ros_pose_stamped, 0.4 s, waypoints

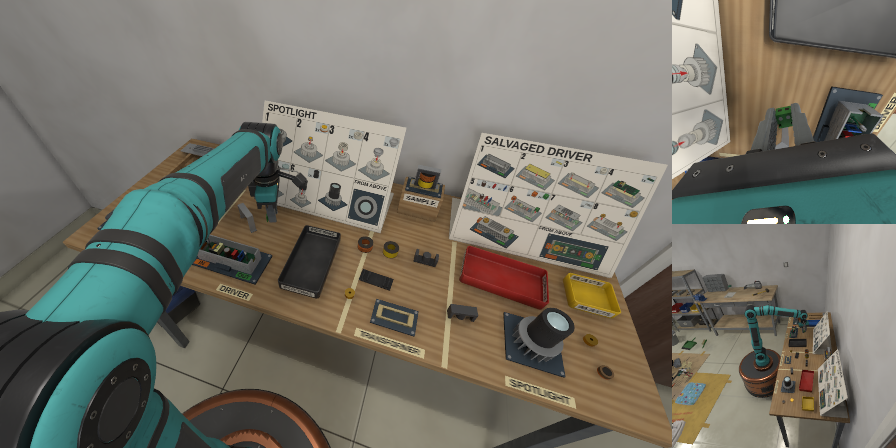R 538 294 78, 0 0 -100, -76 -65 0, 21. Base. Camera 158 -193 674, 56 40 -73, 60 -80 2
pose: {position: {x: 0.5379, y: 0.2936, z: 0.0778}, orientation: {x: -0.908, y: 0.419, z: 0.000, w: 0.000}}
gripper: {position: 0.0207}
base: {forward: 0.0000, left: 0.0000, turn_left: 0.000}

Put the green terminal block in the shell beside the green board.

pose: {position: {x: 0.4443, y: 0.2468, z: 0.1028}, orientation: {x: -0.836, y: 0.549, z: -0.001, w: 0.001}}
gripper: {position: 0.0000}
base: {forward: 0.0000, left: 0.0001, turn_left: 0.000}
